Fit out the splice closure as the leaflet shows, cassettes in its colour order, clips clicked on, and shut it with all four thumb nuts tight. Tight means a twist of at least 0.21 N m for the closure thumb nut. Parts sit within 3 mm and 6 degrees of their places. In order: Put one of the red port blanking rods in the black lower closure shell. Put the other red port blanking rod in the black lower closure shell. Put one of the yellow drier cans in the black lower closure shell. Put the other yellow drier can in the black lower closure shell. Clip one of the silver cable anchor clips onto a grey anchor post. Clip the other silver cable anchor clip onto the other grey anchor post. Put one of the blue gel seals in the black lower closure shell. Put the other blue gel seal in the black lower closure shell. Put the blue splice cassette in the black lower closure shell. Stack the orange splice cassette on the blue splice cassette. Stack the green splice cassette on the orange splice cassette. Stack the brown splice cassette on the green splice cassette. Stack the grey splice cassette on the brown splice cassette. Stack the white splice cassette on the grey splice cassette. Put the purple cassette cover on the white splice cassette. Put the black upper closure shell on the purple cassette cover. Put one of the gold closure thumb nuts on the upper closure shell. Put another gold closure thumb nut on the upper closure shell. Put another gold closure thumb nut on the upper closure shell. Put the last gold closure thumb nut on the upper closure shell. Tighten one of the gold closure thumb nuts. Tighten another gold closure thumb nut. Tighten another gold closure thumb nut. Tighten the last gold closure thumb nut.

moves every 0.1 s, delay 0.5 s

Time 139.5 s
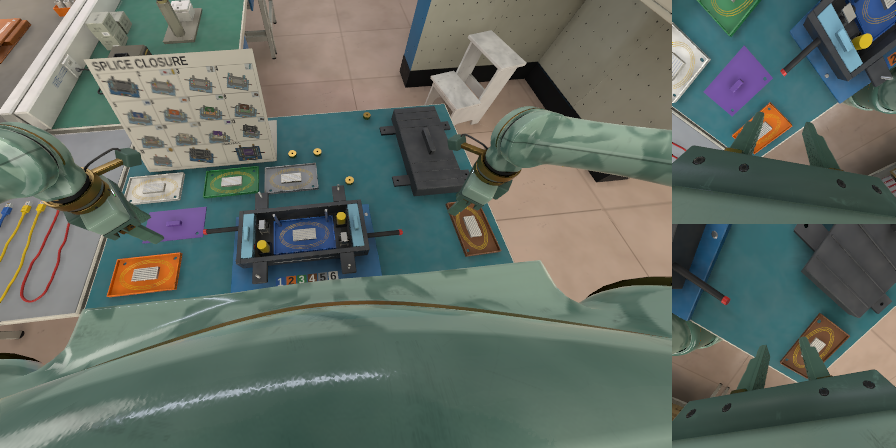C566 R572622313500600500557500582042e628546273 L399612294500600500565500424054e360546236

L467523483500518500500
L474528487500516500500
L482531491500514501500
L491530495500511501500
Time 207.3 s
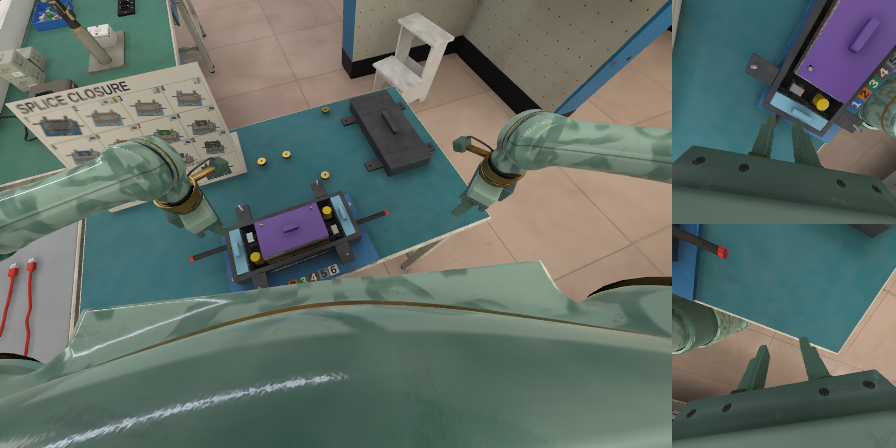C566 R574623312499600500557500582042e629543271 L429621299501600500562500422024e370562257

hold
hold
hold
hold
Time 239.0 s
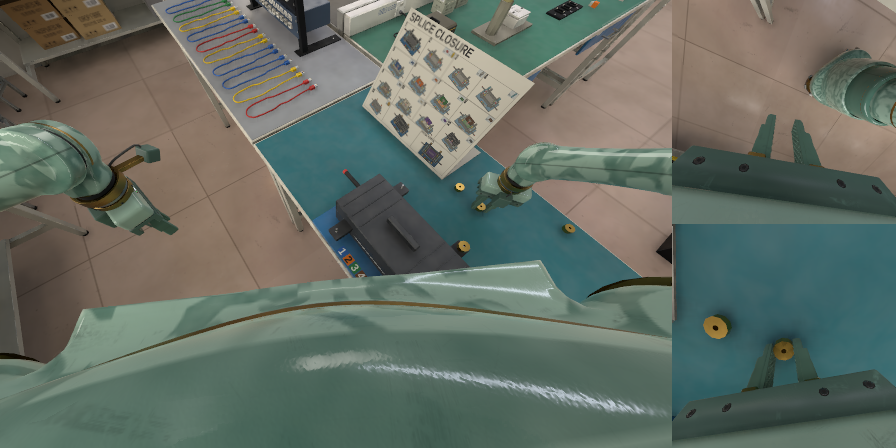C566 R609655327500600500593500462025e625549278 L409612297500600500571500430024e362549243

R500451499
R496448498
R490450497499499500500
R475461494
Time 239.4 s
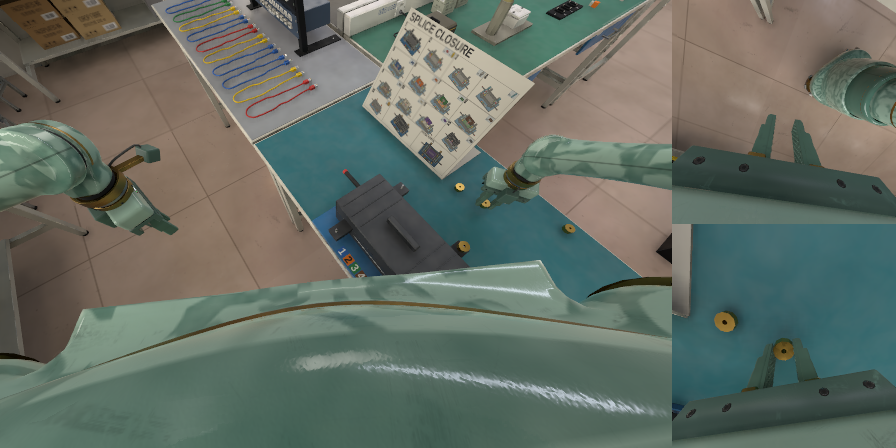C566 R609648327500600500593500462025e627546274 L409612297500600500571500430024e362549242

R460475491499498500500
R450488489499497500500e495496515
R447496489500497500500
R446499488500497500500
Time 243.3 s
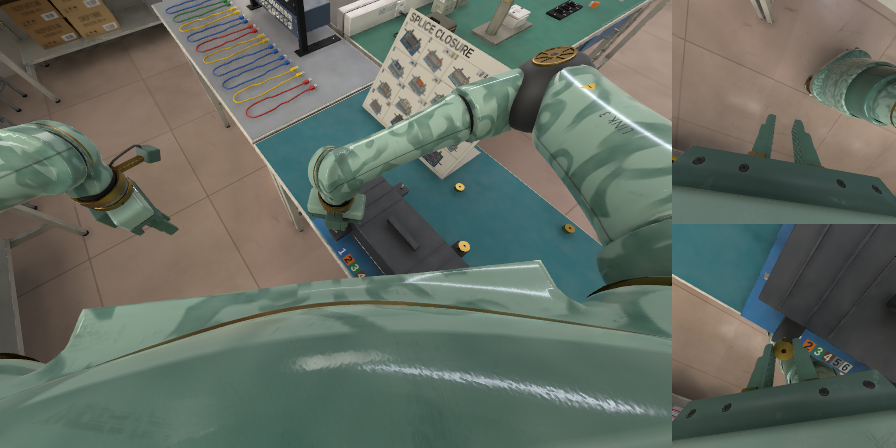C566 R500631303501600500598499482025e566551316 L409612297500600500571500430024e362549242

R500505499
R500499500
R500496500
hold
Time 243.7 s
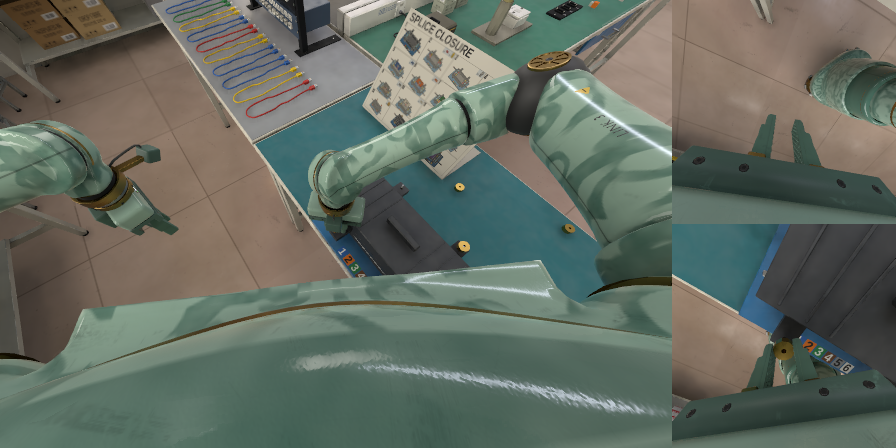C566 R500633303501600500598499482025e566552316 L409612297500600500571500430024e362549242

hold
hold
hold
hold
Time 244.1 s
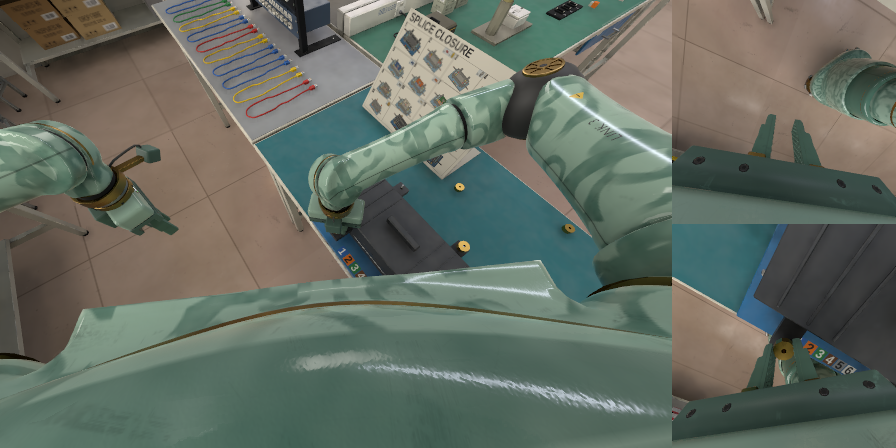C566 R499634302501600500598499482025e565553316 L409612297500600500571500430024e362549242

R500500499
R500501499
R500502499
hold
R500501500
R500501500
R500502500
hold
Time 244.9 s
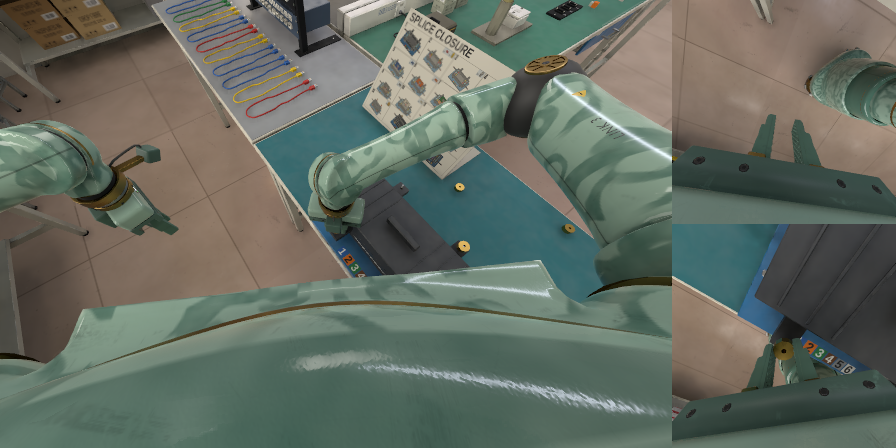C566 R500634303501600500598499482025e565553316 L409612297500600500571500430024e362549243

R500501499
R500501500
R500502500
R500502500
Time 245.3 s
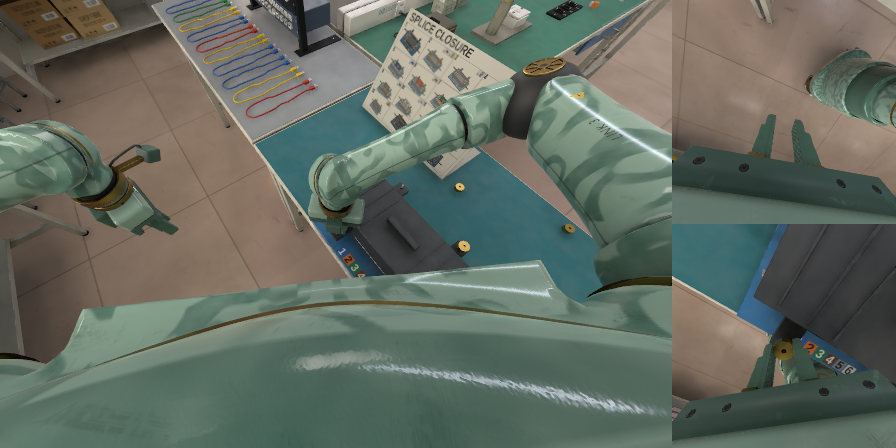C566 R500635303501600500598499482025e565554316 L409612297500600500571500430024e362549243

R500502499
hold
R500501500500500501500
R499501500
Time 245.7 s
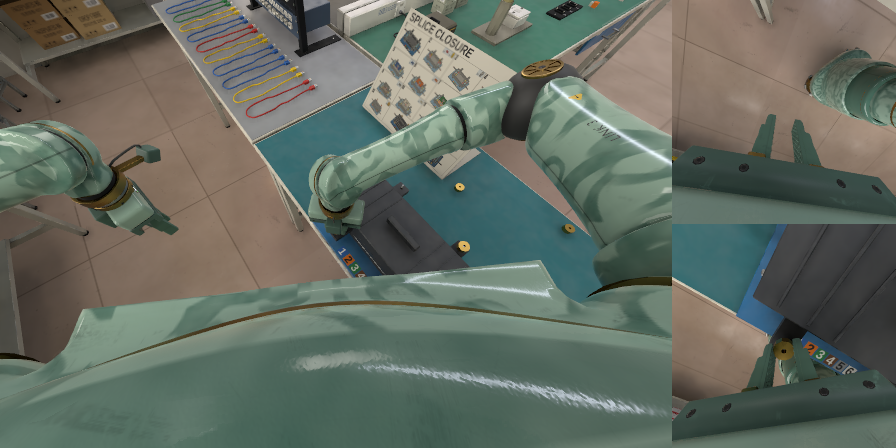C566 R500636303501600500598499482025e565554316 L409612297500600500571500430024e362549242

hold
R499502500
hold
R500501499
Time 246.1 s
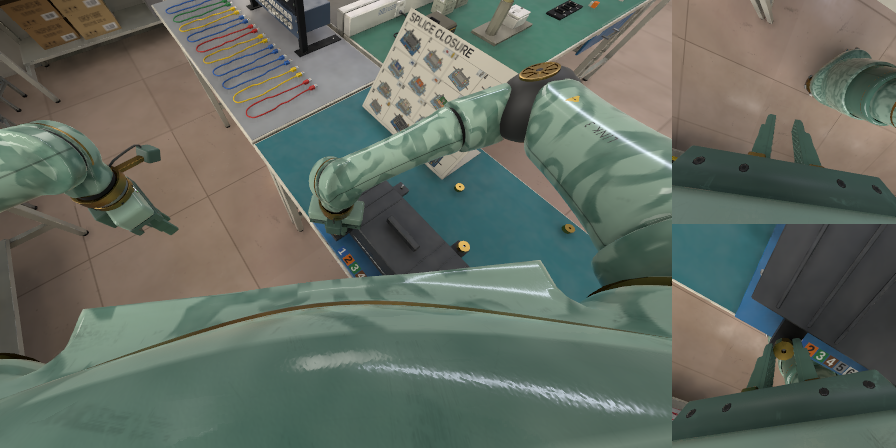C566 R500637302501600500598499482025e565555316 L409612297500600500571500430024e362549242

hold
hold
hold
hold
R500501500
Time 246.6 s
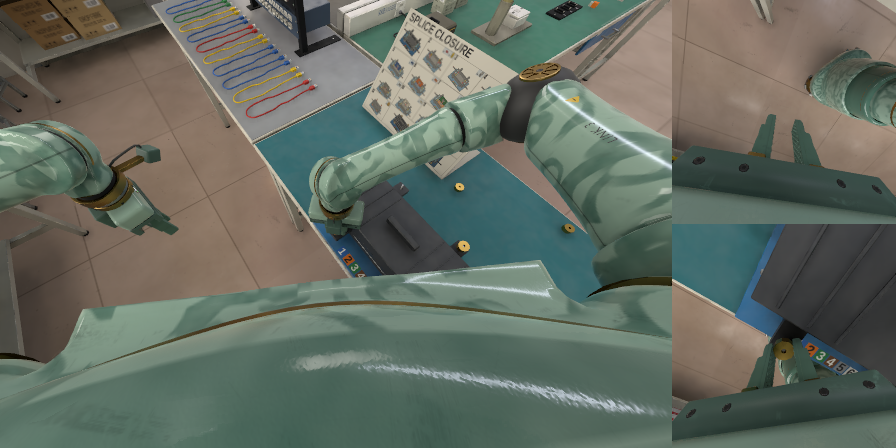C566 R500637303501600500598499482025e565555316 L409612297500600500571500430024e362549243

hold
R501501499
R500501498
R499501499
R499502499
hold
R499501500
hold
R499501501
R500501501
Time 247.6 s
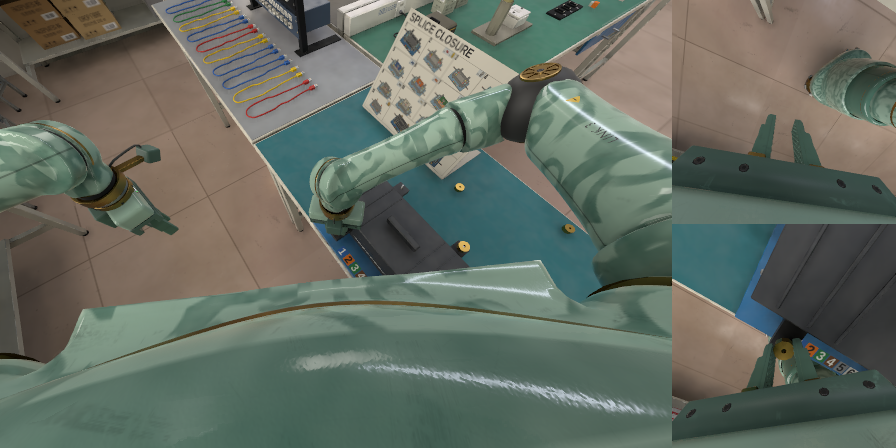C566 R500637302501600500598499482025e565555315 L409612297500600500571500430024e362549242

hold
R501501501
hold
R502501500
hold
R502502499
hold
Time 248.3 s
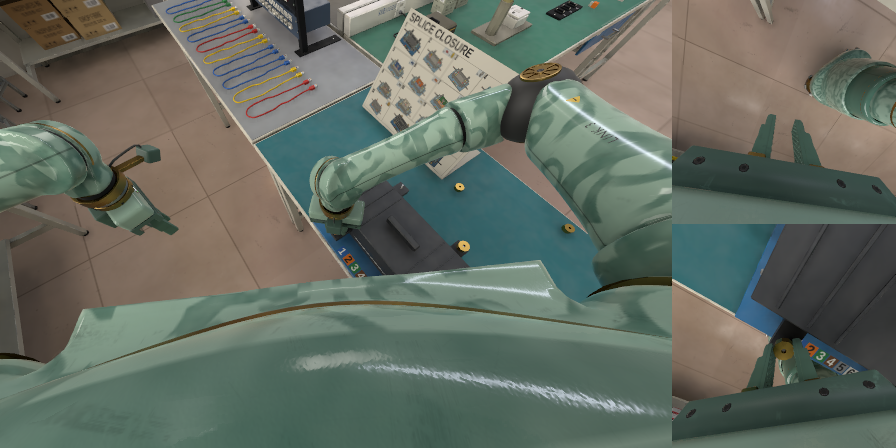C566 R500637303500600500598500482025e566555316 L409612297500600500571500430024e362549243

R502501498
R501502497
hold
R500501497
hold
R499502497
R498502497
R498501497
R497501498
R498501499
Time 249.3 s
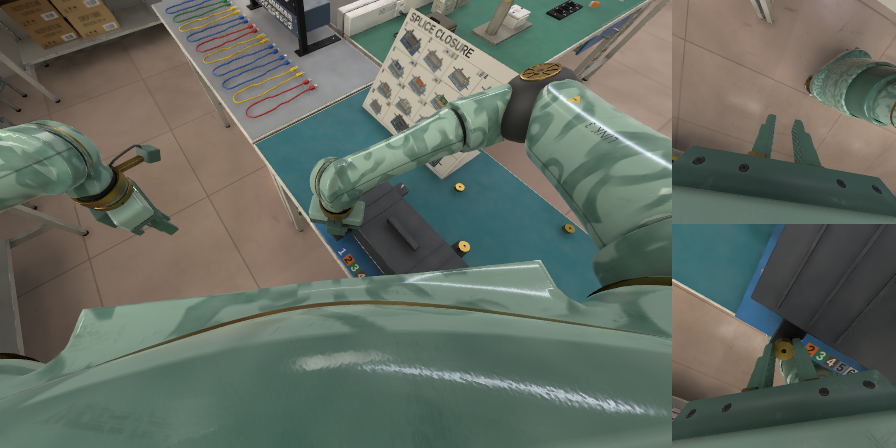C566 R500637302500600500598500482025e566555315 L409612297500600500571500430024e362549242

R499501500
R500501500
R501501500
hold
R502501500
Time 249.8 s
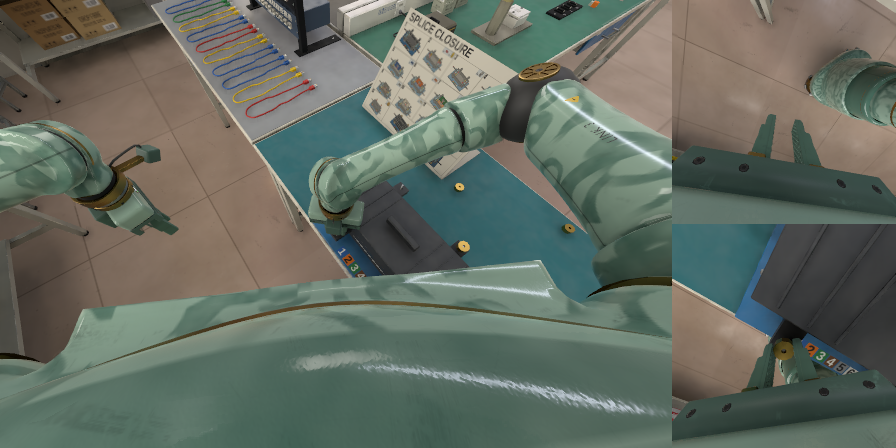C566 R499637302501600500598499482025e565555316 L409612297500600500571500430024e361549242

hold
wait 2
R502502501
R503502502
hold
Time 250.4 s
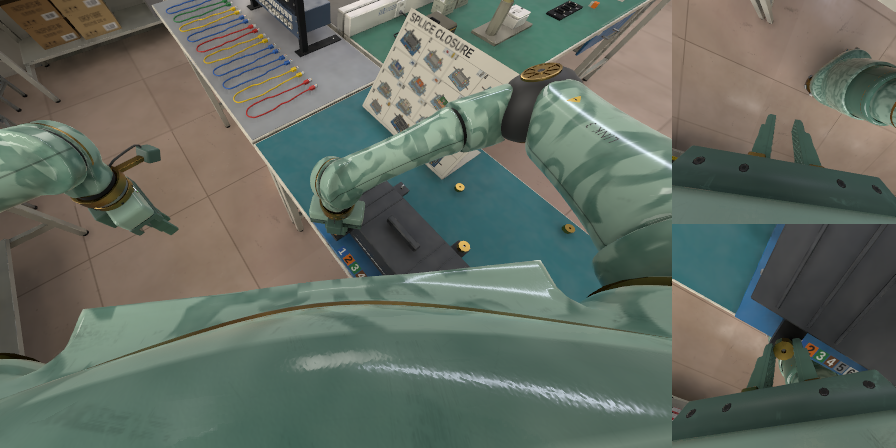C566 R500637303500600500598500482025e566555316 L409612297500600500571500430024e362549243

R504502502
hold
R502502501
hold
R501501500
R500500500
R500498499
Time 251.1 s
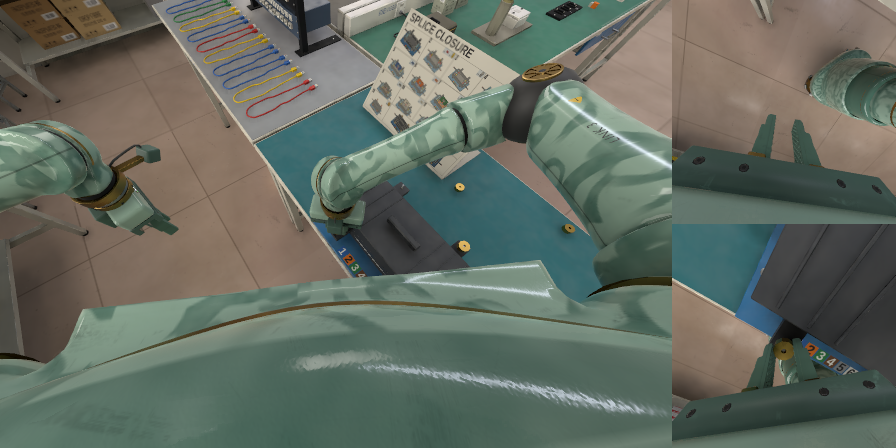C566 R500637303500600499598500482025e566555316 L409612297500600500571500430024e362549243

R500498499500499499500
R499499499
R499500499
R499502499500500500500
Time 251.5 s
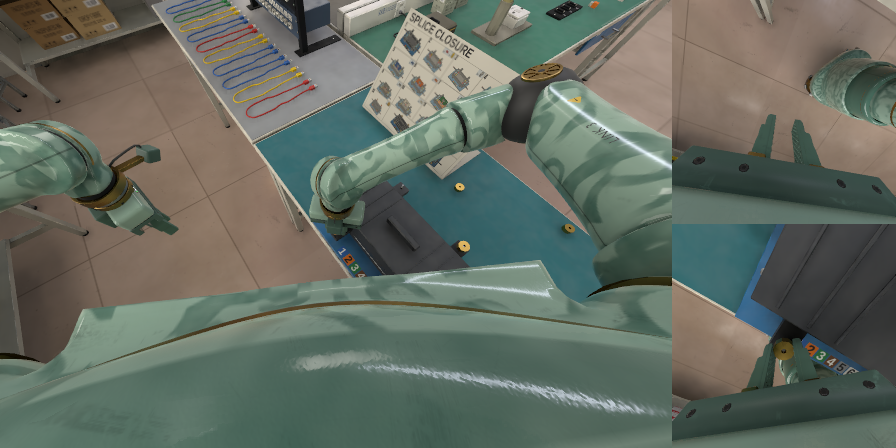C566 R500637303500600499598500482025e566555316 L409612297500600500571500430024e362549243

R499503499
R500503499
R500502499
hold
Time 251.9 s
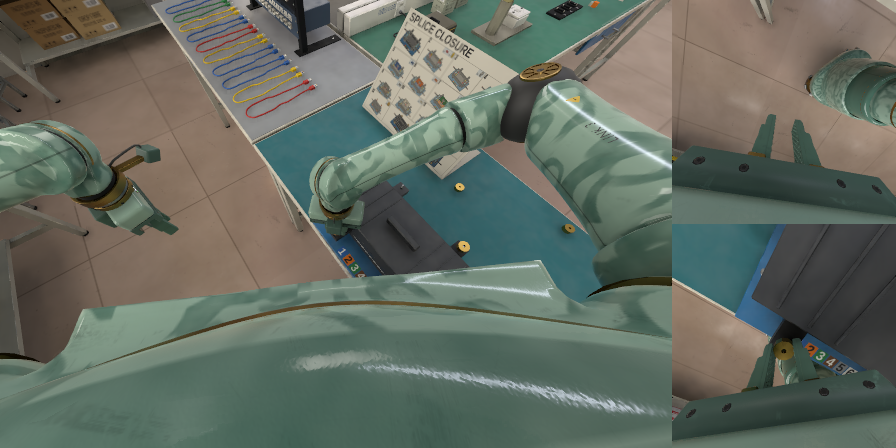C566 R500637302500600499599499483025e565555316 L409612297500600500571500430024e362549243

R501501499
R502501499
hold
R503501498
R504502497
R505502497
hold
R504502498
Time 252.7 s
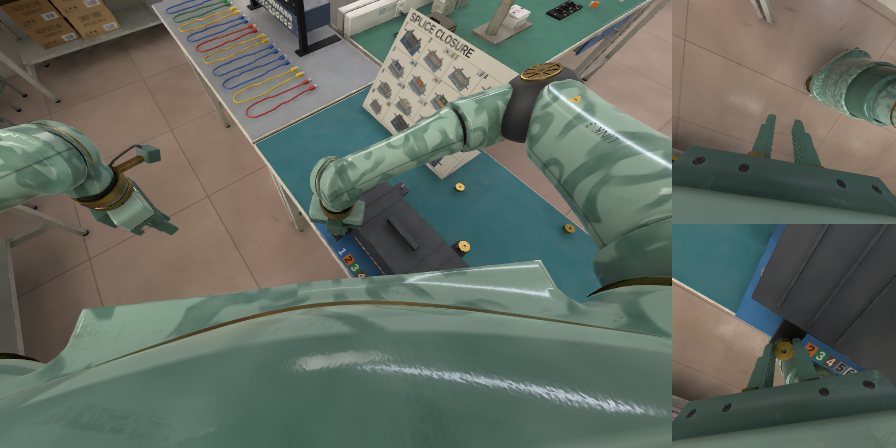C566 R500637302500600499599500483025e566555315 L409612297500600500571500430024e362549243

R502502498
R501502499
R500502500
R499502500
R498502501
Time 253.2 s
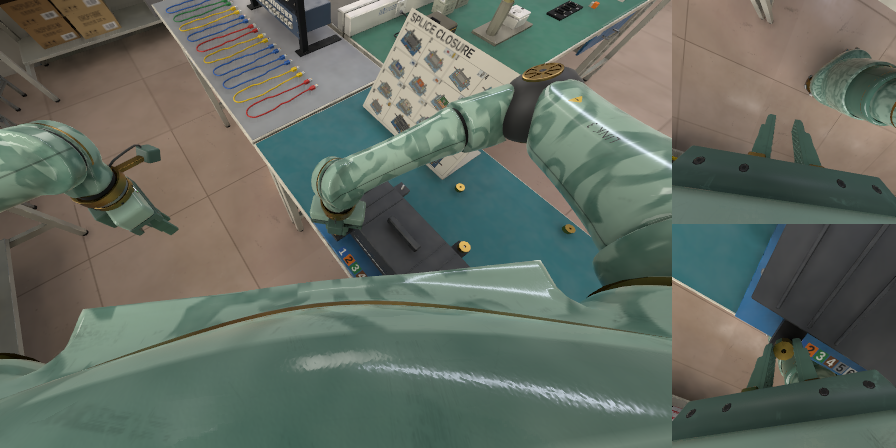C566 R500637302500600500599500483025e567555315 L409612297500600500571500430024e362549242

hold
R499501501
hold
R500501500
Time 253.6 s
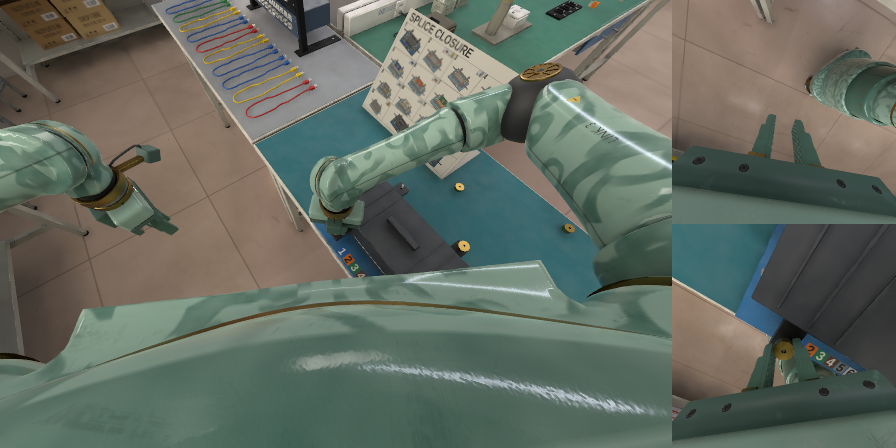C566 R500637303500600500599500483025e566555316 L409612297500600500571500430024e362549243

hold
R500500500
R500499500
R499498499
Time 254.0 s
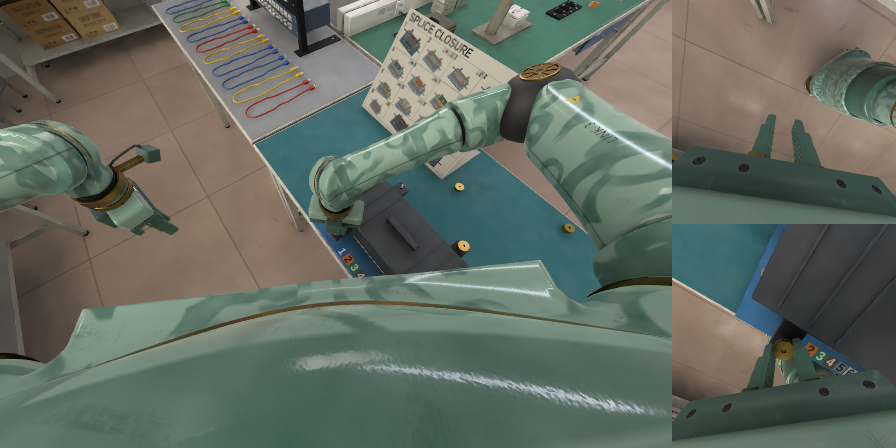C566 R499637303500600499599500483025e565555316 L409612297500600500571500430024e362549243

R499497498
R499498498
R499499498
R500501498
R500503498
R500503498
R500503497500500500500
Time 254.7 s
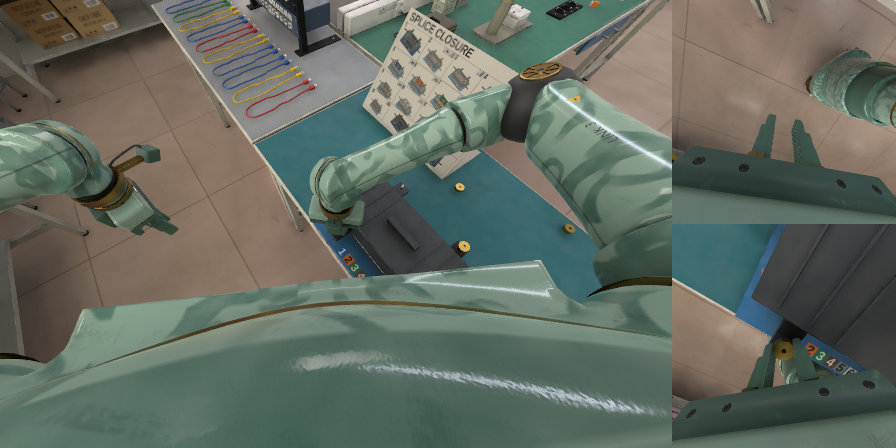C566 R500637302500600500599500483025e565555315 L409612297500600500571500430024e362549242

R499502496
R499502495
R499501494
R499501495
R499501496
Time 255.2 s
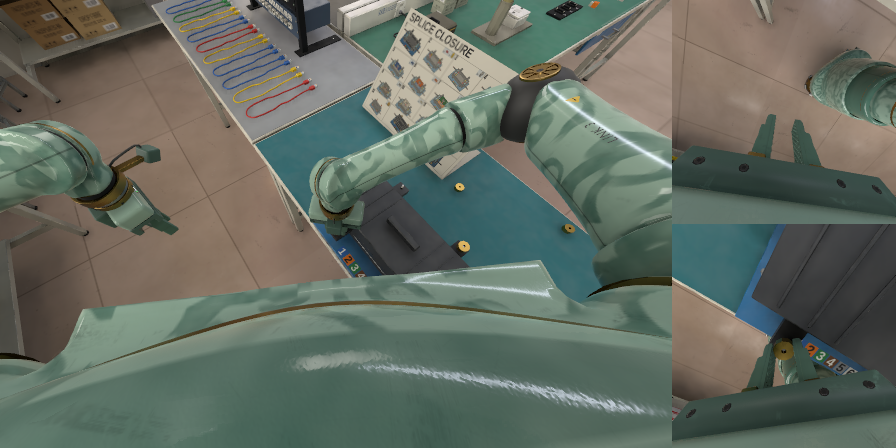C566 R500637302500600500599500483025e565555316 L409612297500600500571500430024e362549243

R500501497
R500501498
R501501500
hold
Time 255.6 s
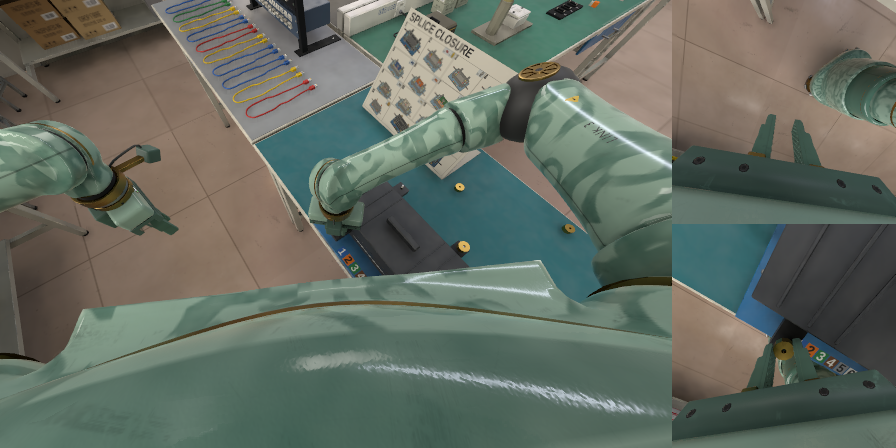C566 R500637302501600501599500483025e565555315 L409612297500600500571500430024e362549242

R501502501
hold
R501501501
hold
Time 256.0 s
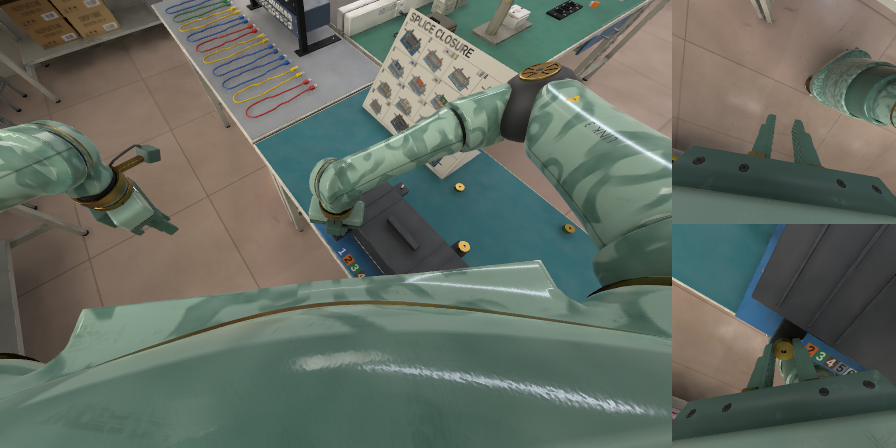C566 R500637302500600500599500483025e565555316 L409612297500600500571500430024e362549242

hold
R500502500
R499502499
R498501500
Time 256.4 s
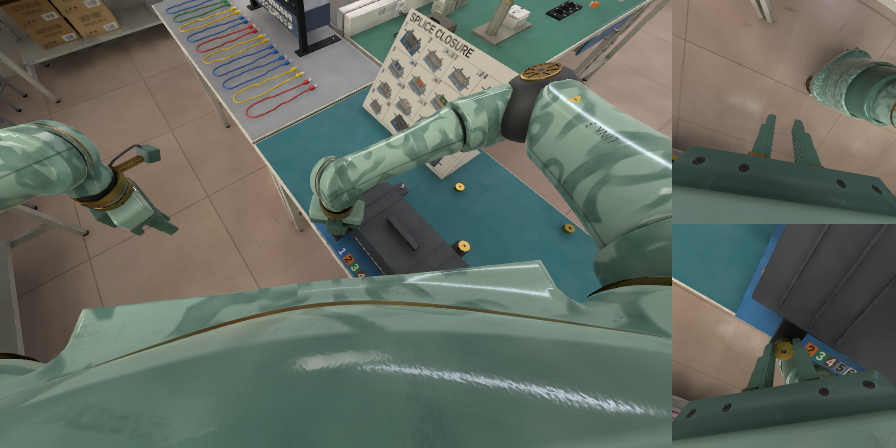C566 R500637303500600500599500483025e566555316 L409612297500600500571500430024e362549243

R498501500
R497501500
R496501501
R495501501
R496501501
R498501501
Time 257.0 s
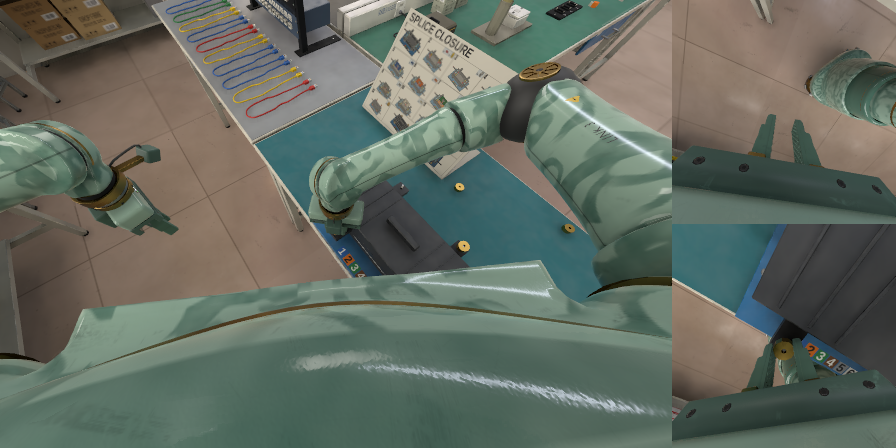C566 R499637303501600500599499483025e565555316 L409612297500600500571500430024e362549243

R499501501
R501501500
R502500500
R503501499
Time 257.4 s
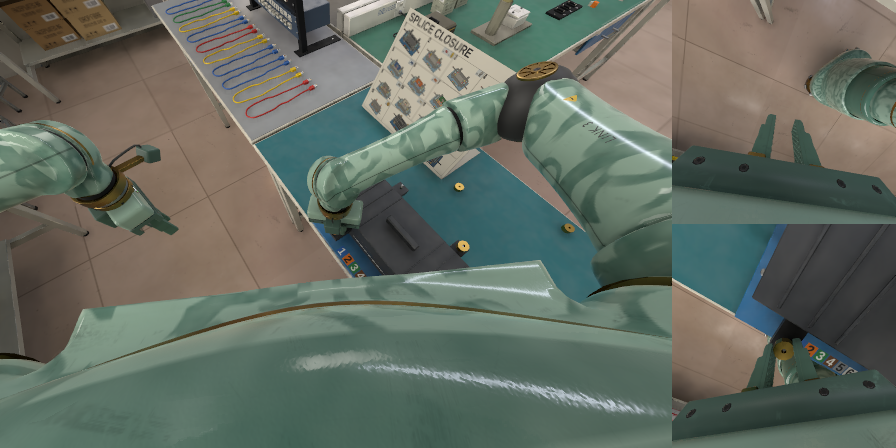C566 R499637303501600500599498483025e564555316 L409612297500600500571500430024e361549243

hold
hold
hold
R501502499
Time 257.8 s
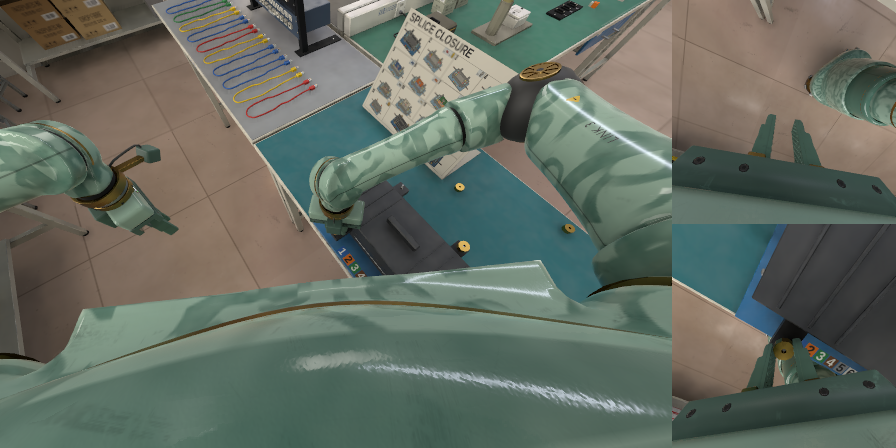C566 R500637303500600500599500483025e565555316 L409612297500600500571500430024e362549243

hold
R501502500
R501501501
hold
R501502502
R501501503
R501501504
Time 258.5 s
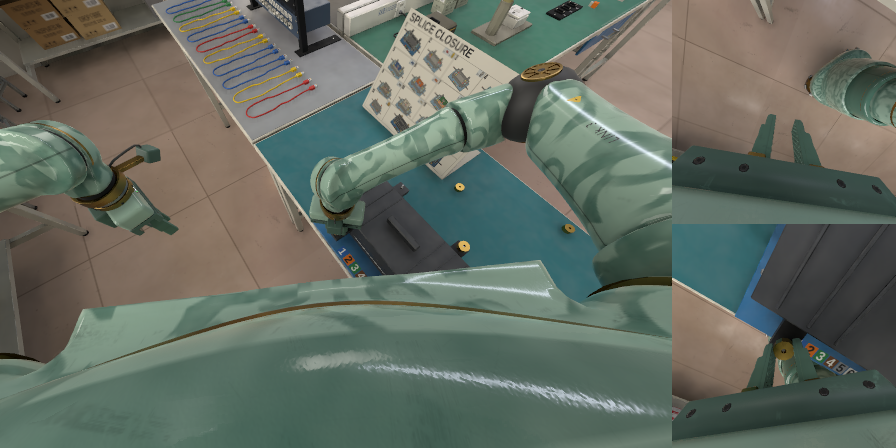C566 R500637303500600500599500483025e566555316 L409612297500600500571500430024e362549243

R502502505
R502501506
hold
R502501505
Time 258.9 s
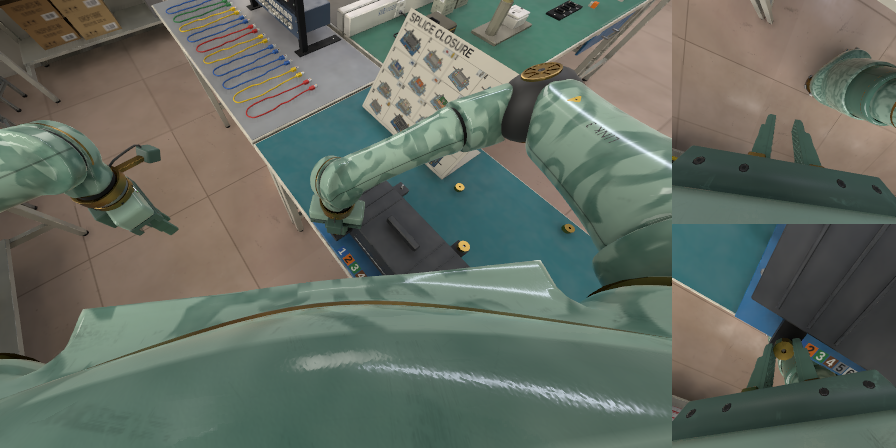C566 R500637303500600499599500483025e566555316 L409612297500600500571500430024e362549243

R501500503
R501498501
R501498500
R500500499
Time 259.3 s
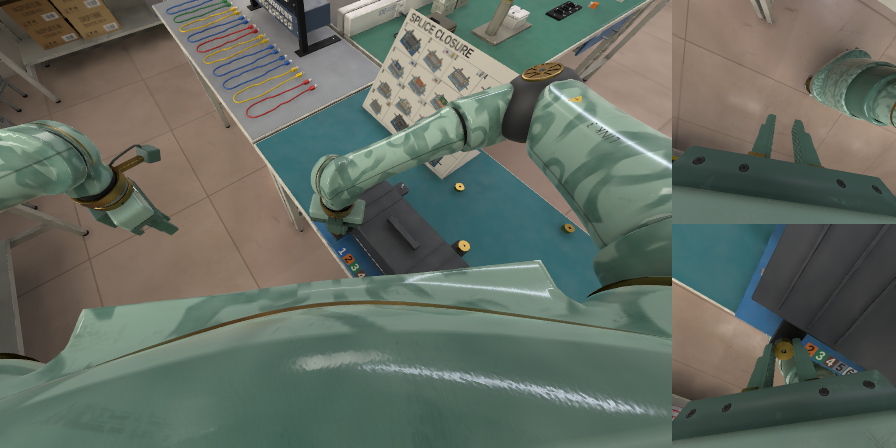C566 R500637303500600498599500483025e566555316 L409612297500600501571500430024e362549243

R500502499
R500502499
hold
hold
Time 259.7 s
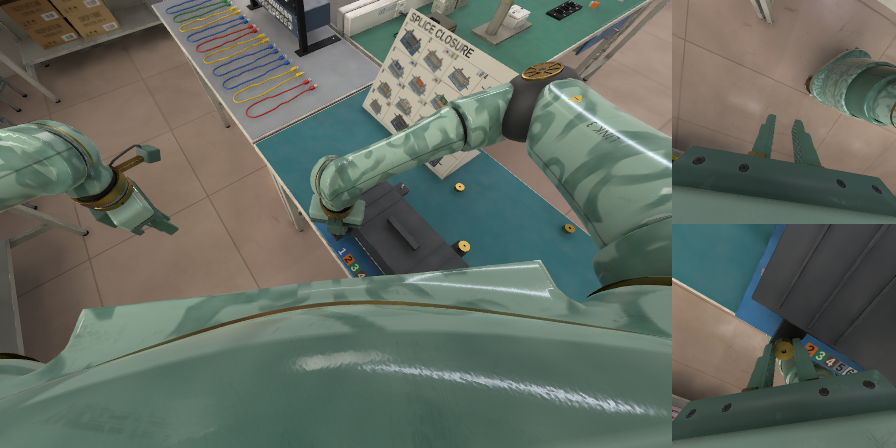C566 R500636303500600499599500483025e566555316 L409612297500600500571500430024e362549242

hold
R501502500
hold
R501501500
hold
R502501500
R503501501
R503501500
R504502500
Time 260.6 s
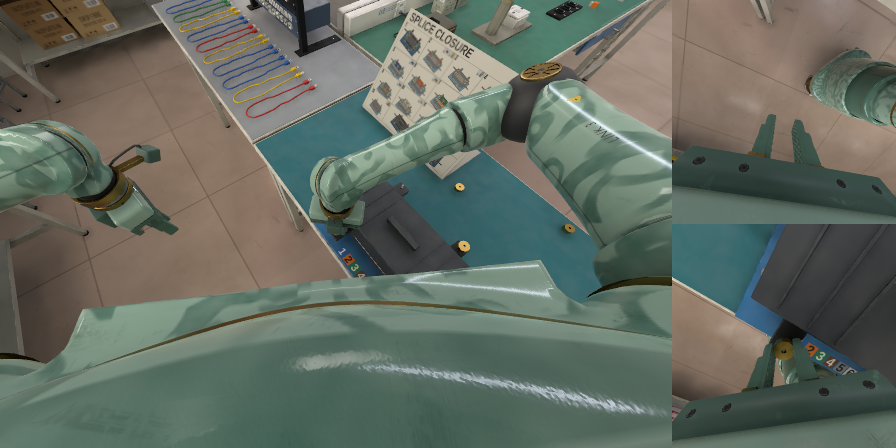C566 R500637303500600500599500483025e566555316 L409612297500600500571500430024e362549243

R505502500
R506502500
hold
R504502500
R503502500
R501502500
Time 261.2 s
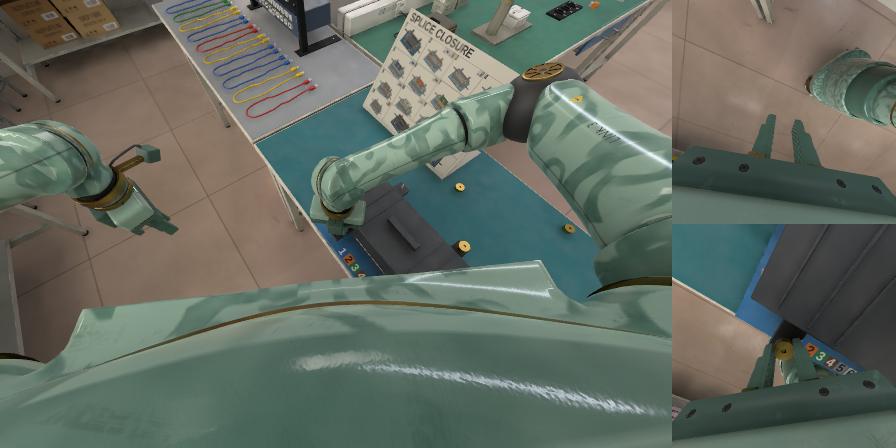C566 R500637303500600500599500483025e567555316 L409612297500600500571500430024e362549243

R500502500
R499502500
R498502500
R498501499
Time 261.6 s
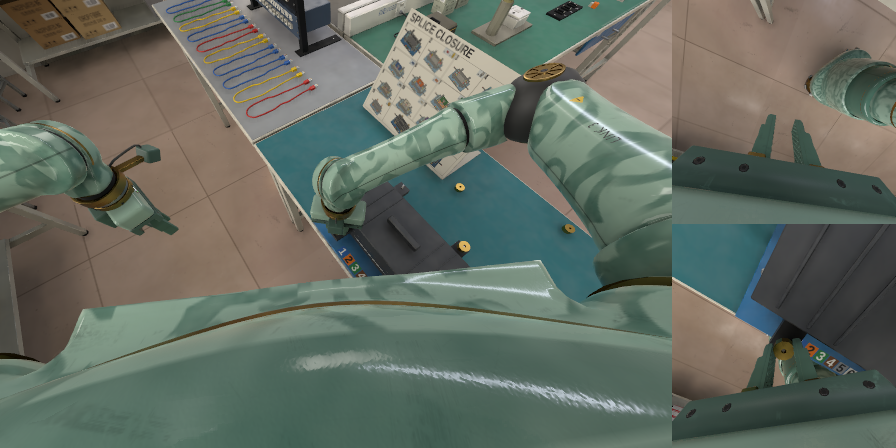C566 R500637303499600500599500483025e567555316 L409612297500600500571500430024e362549243

R499501499
hold
R500501499
hold
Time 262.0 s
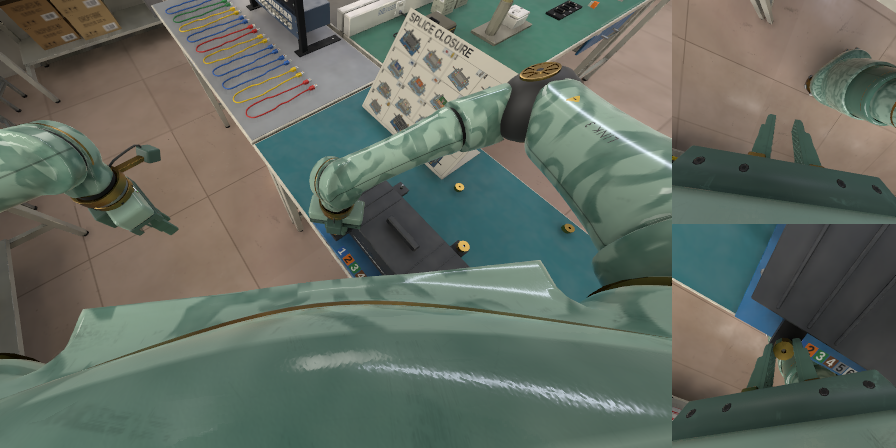C566 R499637303500600500599500483025e565555316 L409612297500600500571500430024e362549243

R500501498
hold
hold
R500499500500500500500
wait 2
R500500499
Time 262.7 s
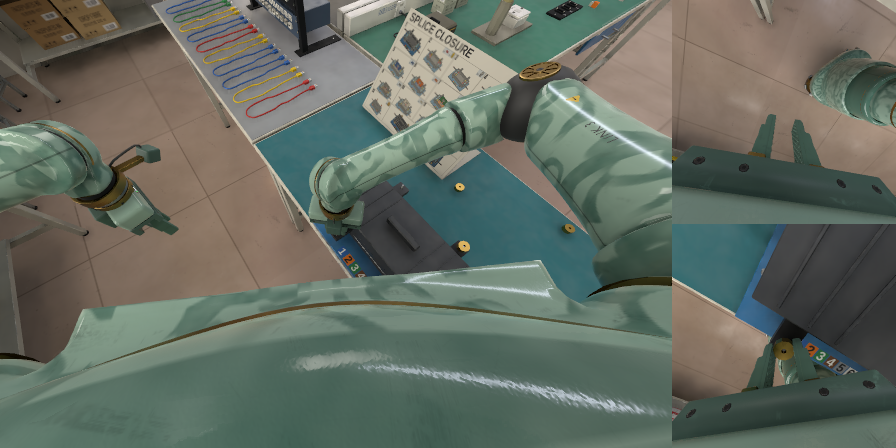C566 R500637302501600500599500483025e565555316 L409612297500600500571500430024e362549243

R500500499500500500511
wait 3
R500499500
R500492499
R500482498
R501473499500499500500
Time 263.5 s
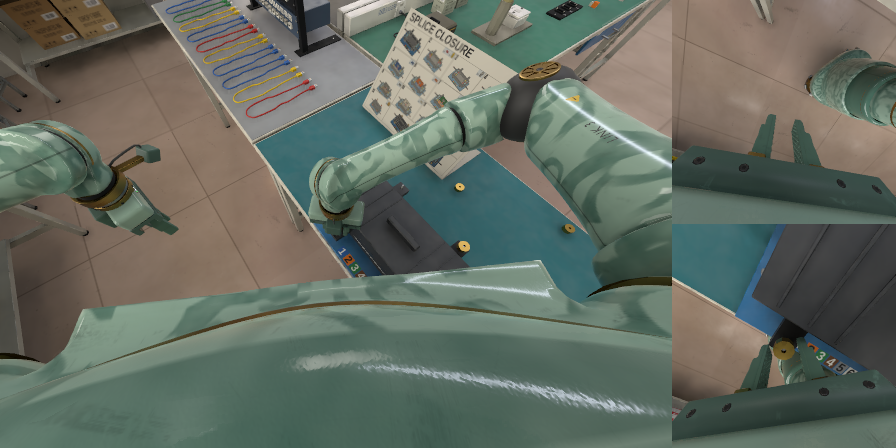C566 R500637302501600500599499483036e565555316 L409612297500600500571500430024e362549242

R505467501
R516465506500499500500
R529468510500498500513
R541479515
R548492518499498500500
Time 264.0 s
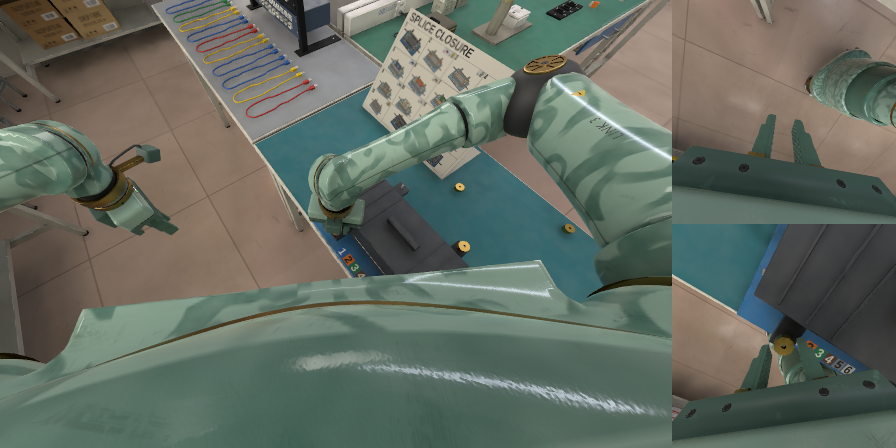C566 R500633302500600500599500483036e565552316 L409612297500600500571500430024e362549242

R552499520500497499500
R552500520500496499500
R551500519500497499500
R552500519500497499500
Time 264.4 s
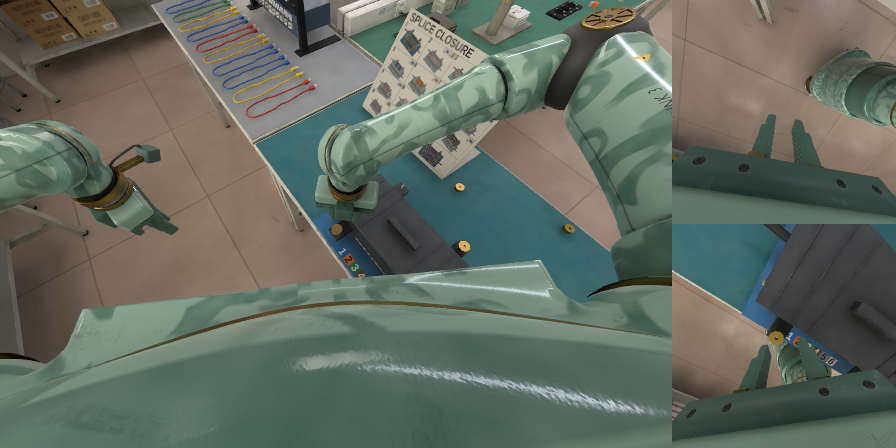C566 R504621304500600500599500485039e574541317 L409612297500600500571500430024e362549242

R552500520500497500500
R552500520500497500500
R552500519500496499500
R551500519500496499500
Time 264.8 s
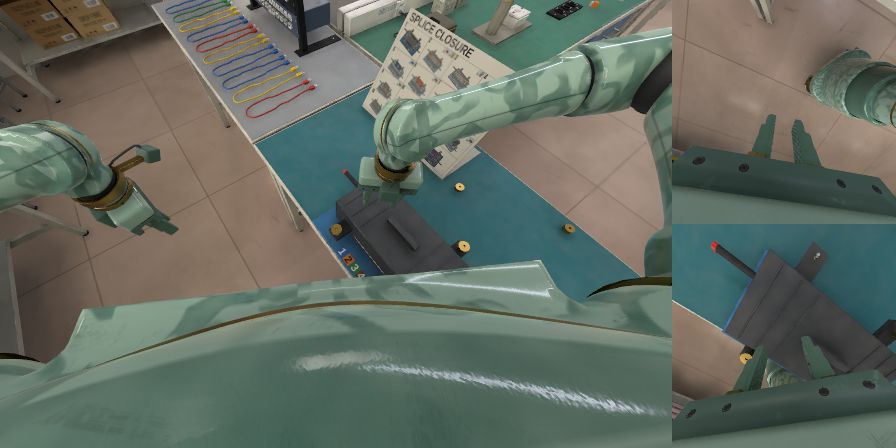C566 R524617311500600500599500489049e595539309 L409612297500600500571500430024e362549242

R551500520501497499500
R551500519501497499500
R551500519500496499500
R551500519500496500500
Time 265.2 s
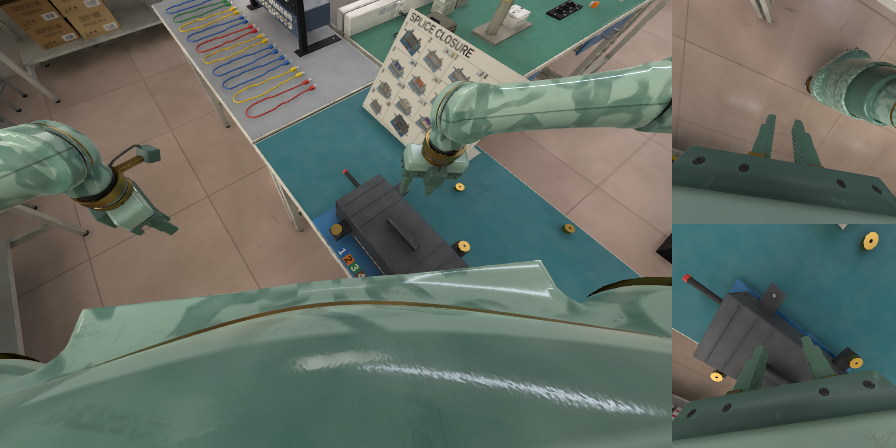C566 R549617320499600500600501494049e613538296 L409612297500600500571500430024e362549242

R551501519500497500500
R550504519500497499500
R541516516501497499500
R531529512501498500500
